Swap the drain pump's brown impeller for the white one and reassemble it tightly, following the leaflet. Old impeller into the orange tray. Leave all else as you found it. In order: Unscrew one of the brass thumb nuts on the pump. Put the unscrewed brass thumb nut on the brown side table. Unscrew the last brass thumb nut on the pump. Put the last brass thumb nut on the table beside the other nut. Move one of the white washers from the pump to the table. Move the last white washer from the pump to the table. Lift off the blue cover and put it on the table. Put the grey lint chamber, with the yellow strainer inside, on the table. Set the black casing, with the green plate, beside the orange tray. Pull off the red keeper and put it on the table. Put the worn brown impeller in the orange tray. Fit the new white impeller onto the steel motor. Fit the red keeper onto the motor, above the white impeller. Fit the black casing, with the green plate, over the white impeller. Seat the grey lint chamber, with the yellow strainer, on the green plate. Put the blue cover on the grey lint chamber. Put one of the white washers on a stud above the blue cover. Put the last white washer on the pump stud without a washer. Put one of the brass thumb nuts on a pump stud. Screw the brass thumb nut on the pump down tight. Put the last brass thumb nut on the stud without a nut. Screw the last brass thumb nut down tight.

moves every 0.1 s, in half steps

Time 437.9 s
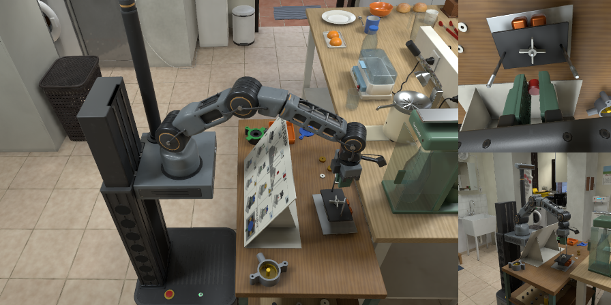C544 R583731450500600500509500400014e505657474

R496554507500508500500
R499568502
R500568500
R500556500
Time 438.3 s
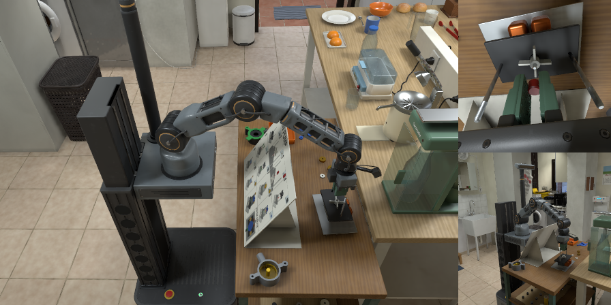C544 R582742451500600500506500400014e507661473

R500532500
hold
hold
hold
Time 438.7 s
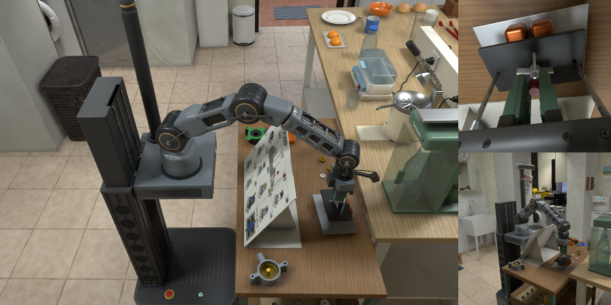C544 R582748451500600500506500400014e508662473

hold
R500500500
R500504500
R500510500
R500512500
R500512500
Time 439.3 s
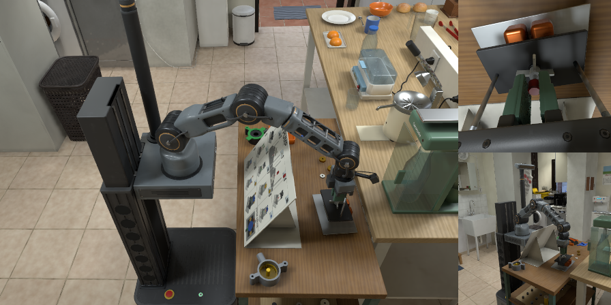C544 R582749451500600500506500400014e508663473

R500510500
R500510500
R500508500
hold
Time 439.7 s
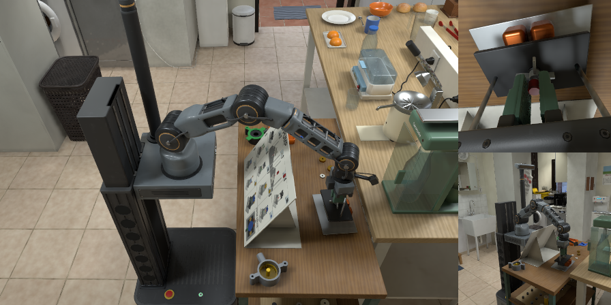C544 R582751451500600500506500400014e509664473

hold
hold
hold
R500504500
R500508500
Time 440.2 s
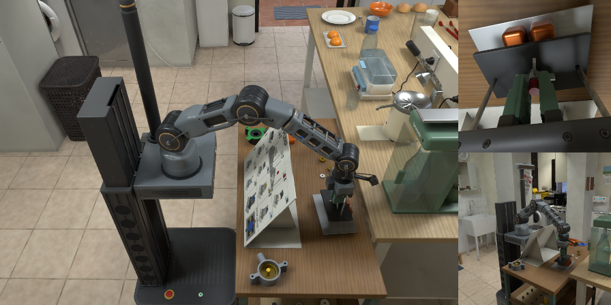C544 R582752451500600500506500400014e509664473

R500512500
R500512500
R500516500
R500520500
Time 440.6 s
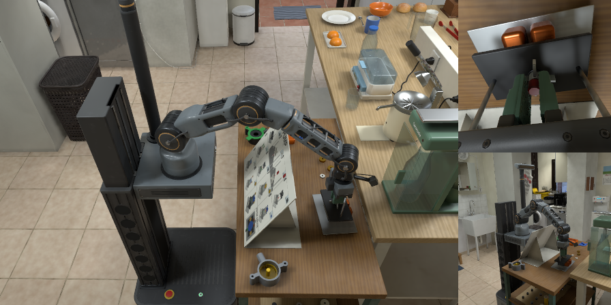C544 R582752451501600500506500400014e509664473

R500524500
R500526500
R503502499500500500500
hold
